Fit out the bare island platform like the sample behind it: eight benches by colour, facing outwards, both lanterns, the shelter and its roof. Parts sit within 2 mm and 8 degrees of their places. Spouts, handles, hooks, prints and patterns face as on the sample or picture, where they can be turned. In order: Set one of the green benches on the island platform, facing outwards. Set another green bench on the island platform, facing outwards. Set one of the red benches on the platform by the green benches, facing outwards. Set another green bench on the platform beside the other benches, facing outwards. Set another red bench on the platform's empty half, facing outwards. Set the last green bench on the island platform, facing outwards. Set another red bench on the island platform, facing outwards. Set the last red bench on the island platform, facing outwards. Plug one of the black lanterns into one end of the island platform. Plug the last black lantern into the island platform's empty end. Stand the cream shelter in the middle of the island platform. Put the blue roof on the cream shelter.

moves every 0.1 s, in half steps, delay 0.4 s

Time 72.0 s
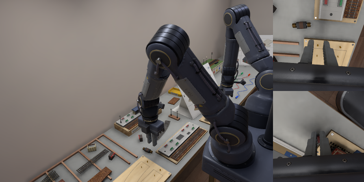C527 R624679519500600500489500401005e617546501 L504662424500600500572500430020e519541379

R500448428499482499500e532460401
R489458431499482499500e525470405
R478464428499480499500
R467470422500480500500
R454474415500478500500
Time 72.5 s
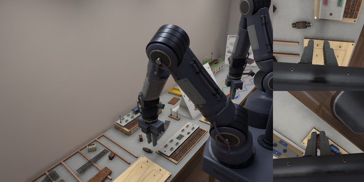C527 R628661505499600500500500400005e624531478 L505662424500600500572500430020e519541379

R442480415500476500500e512500403
R431488417500474500500e513504419
R424496418499474501500e505508437
R421504424499476501500
R415510429497476503500
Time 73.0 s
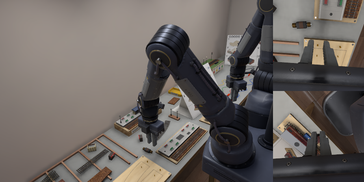C527 R619653486501600500518500402005e628526451 L504662424500600500572500430020e519541379

R410514433497474503500
R405518440497474503500
R402524445499476501500
R398530452499476501500
R397534463497474503500
